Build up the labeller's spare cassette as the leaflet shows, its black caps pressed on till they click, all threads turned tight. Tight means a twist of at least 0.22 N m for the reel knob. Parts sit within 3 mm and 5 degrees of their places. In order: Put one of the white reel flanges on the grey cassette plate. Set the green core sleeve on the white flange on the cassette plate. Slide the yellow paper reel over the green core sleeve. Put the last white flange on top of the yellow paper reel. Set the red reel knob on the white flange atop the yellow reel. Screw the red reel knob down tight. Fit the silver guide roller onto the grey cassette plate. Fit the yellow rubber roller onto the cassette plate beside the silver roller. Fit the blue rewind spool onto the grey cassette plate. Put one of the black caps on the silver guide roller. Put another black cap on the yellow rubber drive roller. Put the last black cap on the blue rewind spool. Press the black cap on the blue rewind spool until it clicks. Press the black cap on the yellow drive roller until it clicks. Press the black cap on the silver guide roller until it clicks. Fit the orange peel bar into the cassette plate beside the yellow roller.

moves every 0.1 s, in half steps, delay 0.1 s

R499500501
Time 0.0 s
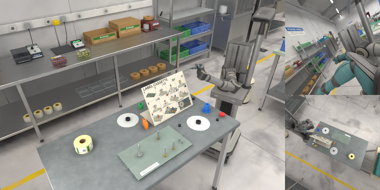C533 R605700659452525584586494550081t513490603i518589604m503590605e674728614

R499496501
R499484501e500484500
R500466500e500468500
R500450500e500452500
R499438501e497442500
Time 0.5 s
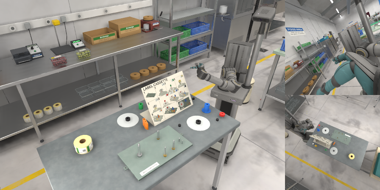C533 R605698659452525584586494550081t513490603i518589604m503590605e674726614

R499436501e497440500
R499440501e497440500
R500446500e503448500
R499450501e500450500
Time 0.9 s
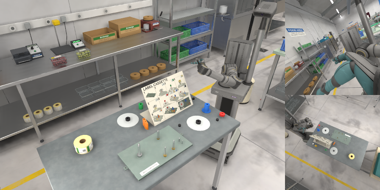C533 R605687659452525584586494550081t513490603i518589604m503590605e674716614

R499454501e500454500
R497456500e500456500
R499452499e500452500
R500454500e501452499
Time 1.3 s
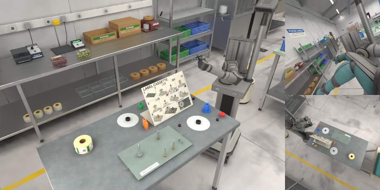C533 R605679659452525584586494550081t513490603i518589604m503590605e674707614

R499464501e501458499
R499480501
Re503490500
hold
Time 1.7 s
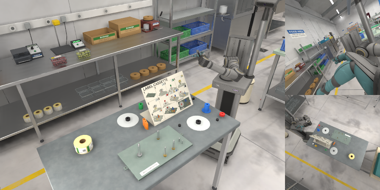C533 R605672659452525584586494550081t513490603i518589604m503590605e674700614

hold
hold
hold
hold
B499498502
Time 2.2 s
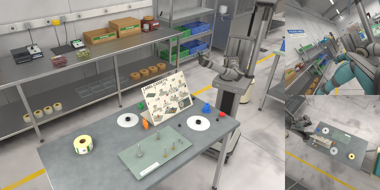C533 R605672658452525584586494550081t513490603i518589604m503590605e674700614

B497493506
B495488511
B494482515
B492478519
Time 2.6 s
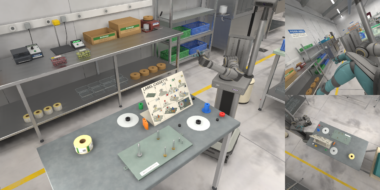C533 R604672659451525583585494552081t513490603i518589604m503590605e674700616

B490473524
B488468528
B487463532
B486460535
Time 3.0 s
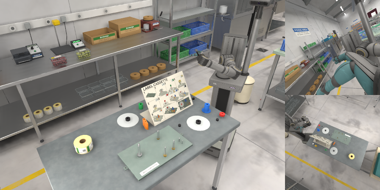C533 R600672663445525580582494558081t513490603i518589604m503590605e672700625

B484456539
B483451543
B482447546
B481444549
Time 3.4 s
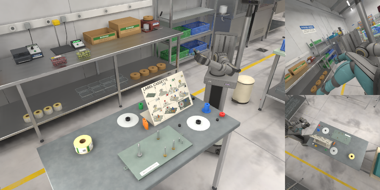C533 R592672668436525573574494567081t513490603i518589604m503590605e668700639

B480441551
B479439554
B478436556
B478434558
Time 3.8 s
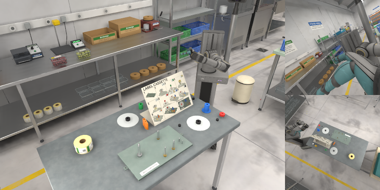C533 R580672674426525562563494577081t513490603i518589604m503590605e661700656

B477432559
B477431560
B477429561
B477429562
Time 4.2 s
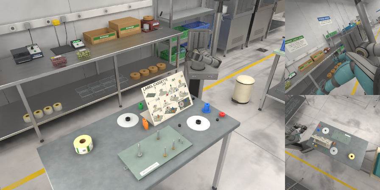C533 R566672679416525548549494587081t513490603i518589604m503590605e649700675

B476429562
B476429562
B476429562
B477430561
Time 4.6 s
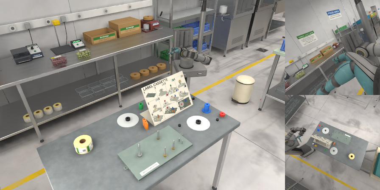C533 R551672681409525532532494595081t513490603i518589604m503590605e632700693

B477431559
B478433558
B478435557
B479437555
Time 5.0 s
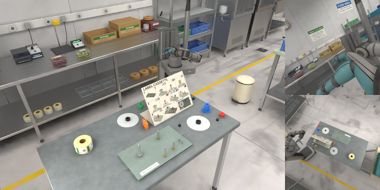C533 R536672680404525515514494599081t513490603i518589604m503590605e614700706

B480440552
B481443550
B481446547
B482450544
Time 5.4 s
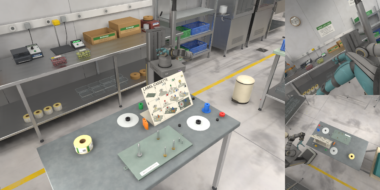C533 R523672676403525500498494600081t513490603i518589604m503590605e596700715

B484454541
B485458537
B486462533
B488466530
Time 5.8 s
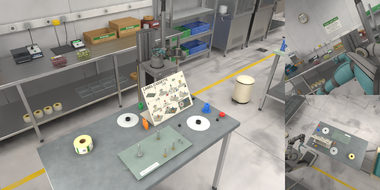C533 R513672672404525488486494599081t513490603i518589604m503590605e581700720

B490471526
B491476521
B493481517
B494485513
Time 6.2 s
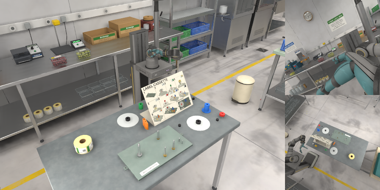C533 R508672669405525480478494597081t513490603i518589604m503590605e571700722

B496491508
B498496503
hold
hold
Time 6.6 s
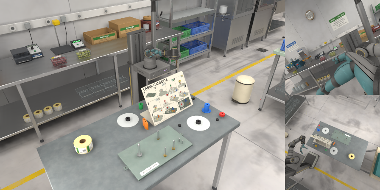C533 R505672668406525478475494597081t513490603i518589604m503590605e568700723

hold
hold
B500498500
B501494500
B503488500
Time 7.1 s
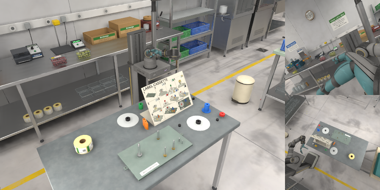C533 R506672668406525478475494597081t513490603i518589604m503590605e568700722

B504483499
B505477499
B505472499
B506468500
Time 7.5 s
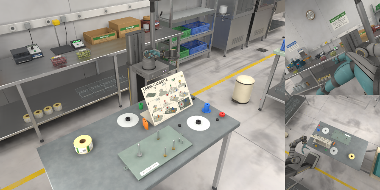C533 R501672663406525478476494597081t513490603i518589604m503590605e563700717

B508463499
B509458499
B510454499
B510450499
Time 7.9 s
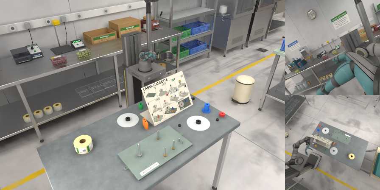C533 R490672651406525478476494597081t513490603i518589604m503590605e552700704

B511446498
B512442498
B513439499
B513436499
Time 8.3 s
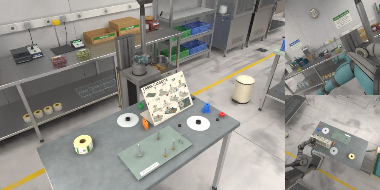C533 R474672633406525478476494597081t513490603i518589604m503590605e537700686

B513434498
B514432498
B514430498
B515428498
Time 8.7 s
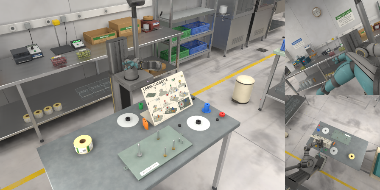C533 R455672611406525479477494597081t513490603i518589604m503590605e518700664

B515427498
B515427498
B515427498
B515427498
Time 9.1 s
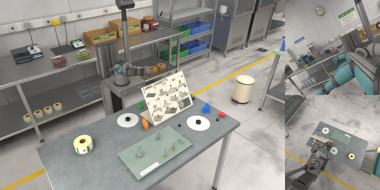C533 R433672587405525479477494597081t513490603i518589604m503590605e496700640

B515427498
B515427499
B515429499
B514431498
